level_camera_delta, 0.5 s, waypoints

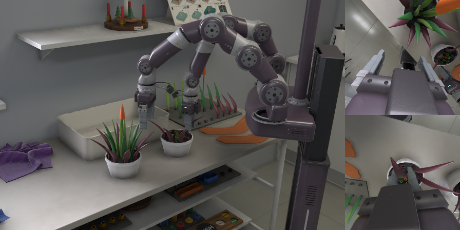R 98 768 1703, 2 100 0, -49 1 -87, 28. L -84 638 1458, 0 100 0, 20 0 98, 94. Base. Camera 922, 1 39 92, 100 -2 0

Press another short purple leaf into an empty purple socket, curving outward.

R503510499499500501472 L500500500500500500500 B500500500
